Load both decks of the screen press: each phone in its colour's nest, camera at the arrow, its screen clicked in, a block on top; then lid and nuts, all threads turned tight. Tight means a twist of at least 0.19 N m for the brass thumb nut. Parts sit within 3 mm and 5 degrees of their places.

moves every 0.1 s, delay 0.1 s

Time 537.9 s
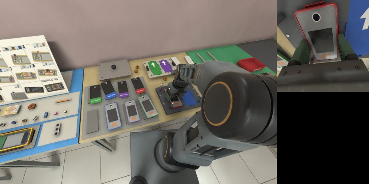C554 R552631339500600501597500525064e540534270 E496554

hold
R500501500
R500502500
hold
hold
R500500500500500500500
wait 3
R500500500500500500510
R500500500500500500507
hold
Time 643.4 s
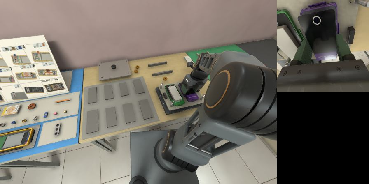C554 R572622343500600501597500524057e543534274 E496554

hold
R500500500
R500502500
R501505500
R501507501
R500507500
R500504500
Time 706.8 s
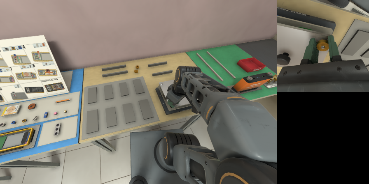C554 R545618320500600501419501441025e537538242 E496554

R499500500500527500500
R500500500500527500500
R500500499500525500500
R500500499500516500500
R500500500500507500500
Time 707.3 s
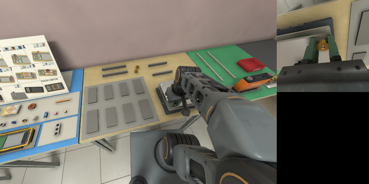C554 R545618320500600501402500482025e537538242 E496554

R500500500500500500500
hold
hold
hold
hold
R500500500500499500520
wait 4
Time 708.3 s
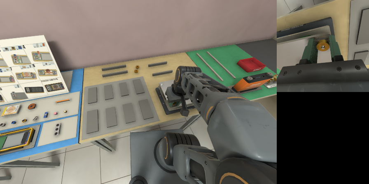C554 R545618320500600501401500483034e538538242 E496554

hold
hold
R500495500
R500488500
R506481502500496500500
R515477505500489500500
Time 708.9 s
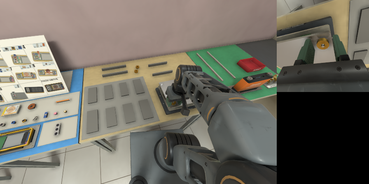C554 R545616320500600501402500482045e537538241 E496554

R526479509500477500500
R536487512500465501500
R539495513499457501500
R538499513500454500500
R534501511500453500500
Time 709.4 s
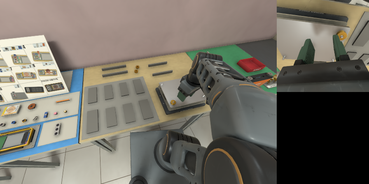C554 R559608325499600500420499440045e533536247 E496554

R533502510500453500500
R531503510500454500500
R530503510500453499500
R529503510500453499500
R529503509501454500500
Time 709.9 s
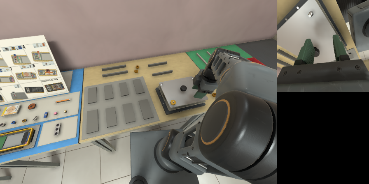C554 R575608330500600500491499400045e536534260 E496554

R529503509501453500500
R529503510500453500500
R529503510500454500500
R531504510500454500500
R533505510500453500500
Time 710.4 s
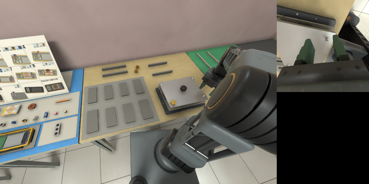C554 R591610335500600500568500426045e543534271 E496554

R534508511501453500500
R536513512501454500500
R538518513501456499500
R535524512500463499500
R528529509500474500500
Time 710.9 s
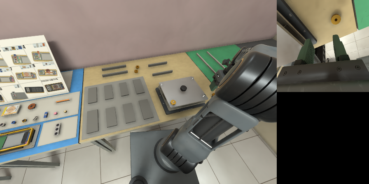C554 R609615341500600500600500499045e555537283 E496554

R517527505500486500500
R507521502501494499500
R502513500
R500505500500499500500
hold
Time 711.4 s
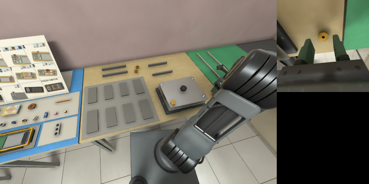C554 R617627344501600501597499525045e563541290 E496554

hold
R500500500
R500504500
R499509500500501500500
R499514500
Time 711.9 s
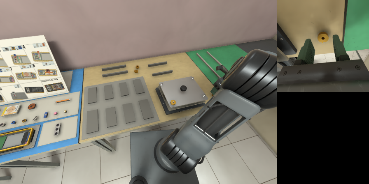C554 R617628344501600500597499525045e563541290 E496554

R500516500
R500514500
R500510500
R500506500
hold
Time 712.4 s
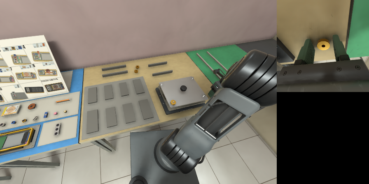C554 R617635344500600500597499525045e565542292 E496554

R500500500
hold
R500499500500500500475
R500500500
hold
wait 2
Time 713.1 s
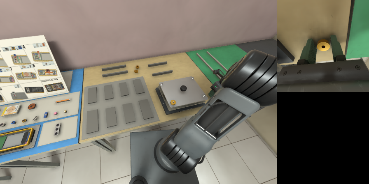C554 R617635344500600500597499525031e566542293 E496554

hold
R500499500
R499493500500499500493
R497485502500497500500
R490477505500489500500
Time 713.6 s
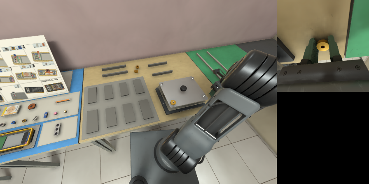C554 R617633344500600500597499526026e565542292 E496554

R484471509500479500500
R479472512500468500504
R477475513500460500500
R477480513500456500500
R478483512500455501500
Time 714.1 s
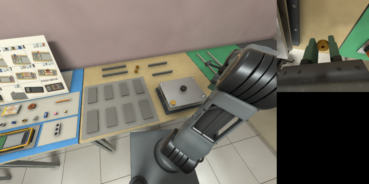C554 R607620349501600500572499570026e558539289 E496554

R479486512500454501500
R480488511500455500500
R480488511500455500500
R480488511500455500500
R479489512500455500500
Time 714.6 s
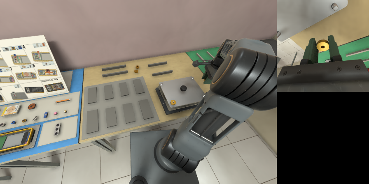C554 R596613355501600500498500600026e553537288 E496554

R478489512500455500500
R477488513500456501500
R476489513500459501500
R480493511500470500500
R485497508500481500500
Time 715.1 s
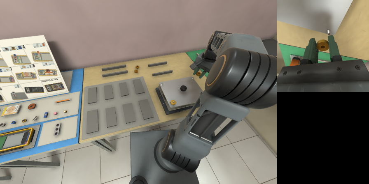C554 R584607362501600500429500571026e550537287 E496554

R493500504500491500500
hold
hold
hold
R500506500
R500512500
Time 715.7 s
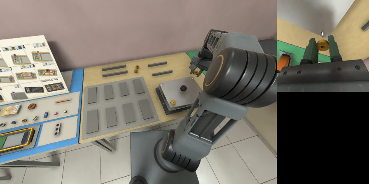C554 R582607363501600501421500562026e549537288 E496554

R500514500
R500513500
R501511500501500500500
R501508500
R500504500
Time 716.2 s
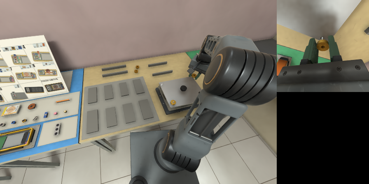C554 R582613363501600501421500562026e550537289 E496554

hold
R500500500
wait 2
R500502500
R500505500
R500506500
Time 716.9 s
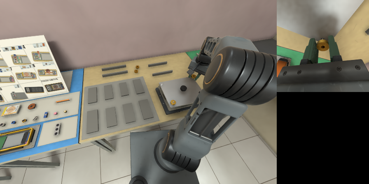C554 R582615363501600501421500562026e550538290 E496554

R500505500500502500500
R499502500500512500500
R499501500500525500500
R499501500500540501500
R499501500500551501500
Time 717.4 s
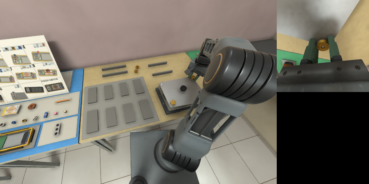C554 R582617363501600501433500574026e550538290 E496554

R500501500500556500500
R500501499500558500500
R500501499500558500500
R500501499500558501500
R500501499500559500500
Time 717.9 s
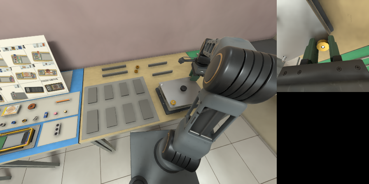C554 R582617363501600501523499597026e550538290 E496554

R499501499500559500500
R499501498500558500500
R499501498500558500500
R499501498500558500500
R499501498500559500500
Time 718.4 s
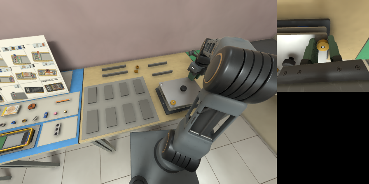C554 R582617364501600501595499531026e550538290 E496554

R499501498500558500500
R499501498500558500500
R498501498500558501500
R498501498500558501500
R498501498500558501500
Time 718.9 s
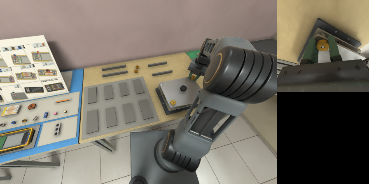C554 R582617364501600501575500434026e550538290 E496554

R498501498500558501500
R498501498500558501500
R498501499500559501500
R498501499500558501500
R498501499500559501500
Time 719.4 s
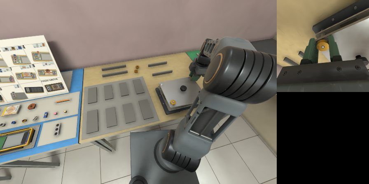C554 R582617363501600501483501401026e550538290 E496554

R498501499500558501500
R498501499500557501500
R498501500500558500500
R498501500500557500500
R498501500500547500500
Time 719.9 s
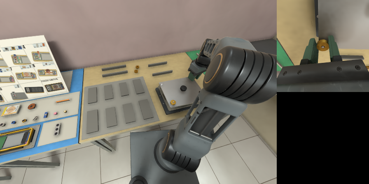C554 R582617363501600501406501465026e550538290 E496554

R498501500500536500500
R499501500500520500500
hold
hold
hold
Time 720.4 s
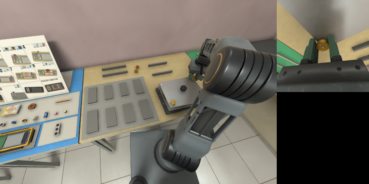C554 R582617363501600501401501517026e550538291 E496554

R499501500500500500510
R499500500500498500508
R499500500500494500500
R499500500500489500500
R500500500500481500500
R501500500500472500500
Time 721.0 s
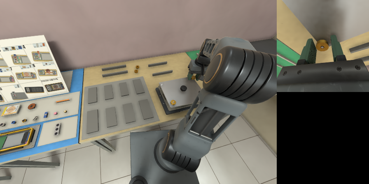C554 R582617363501600501400501506035e550538290 E496554

R500500500500460500500
R500500500500449500500
R500500500500444500500
R500500500500444500500
R500500500500443500500
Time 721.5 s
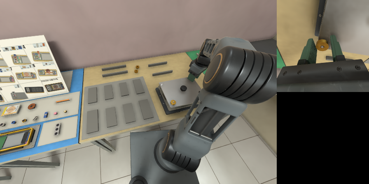C554 R582617363501600501427501432034e550538290 E496554

R500500500500442500500
R500500500500443500500
R500500500499444500500
R500500500499444500500
R500500500500443500500
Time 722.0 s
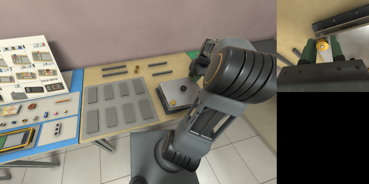C554 R582617363501600501520501402034e550538290 E496554

R500500500500443500500
R500500500500444500500
R500500500500443500500
R500500500500443500500
R500500500500443500500
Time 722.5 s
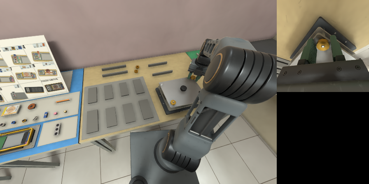C554 R582617363500600501594500466034e550538290 E496554

R500500500500443500500
R500500500500444500500
R500500500500444500500
R500500500500443499500
R500500500500443499500
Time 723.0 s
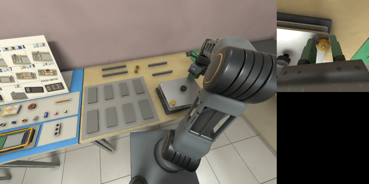C554 R582617363500600501578499562034e550538291 E496554

R500499500500444500500
R500500500500443500500
R500500500500443500500
R500500500500443500500
R500500500500443500500
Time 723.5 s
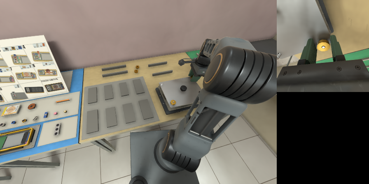C554 R582617363500600501489499599034e550538290 E496554

R500500500500445500500
R500500500500453500500
R500500500500464500500
R500500500500480500500
hold
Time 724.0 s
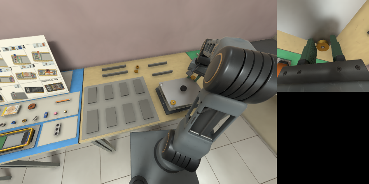C554 R582617363500600501420500560034e550538291 E496554

hold
hold
R500500500500500500486
hold
hold
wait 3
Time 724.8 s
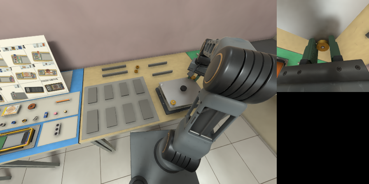C554 R582617363500600501419500558027e550538291 E496554

R500500500500507500500
R500500500500519500500
R500500500500534500500
R500500500500547500500
R500500500500554500500
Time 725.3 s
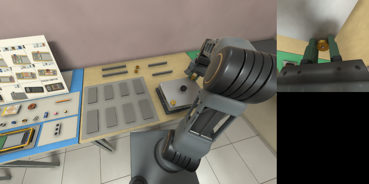C554 R582617363500600501437499577026e550538290 E496554

R500500500500558500500
R500500500500557500500
R501500499500558500500
R501500499500558500500
R500500499500558500500
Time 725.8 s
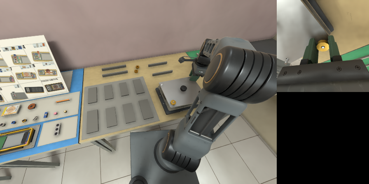C554 R582617363500600501531499595026e550538290 E496554

R500500499500558500500
R500500498500559500500
R500500498500559500500
R500500498500558500500
R500500498500557500500
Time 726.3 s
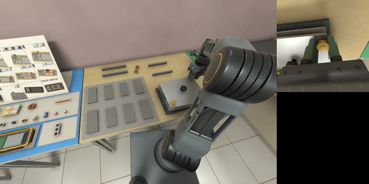C554 R582617364501600501598499521026e550538290 E496554

R499500498500558500500
R499500498500559501500
R499500498500558501500
R499500498500558501500
R498500498500558501500
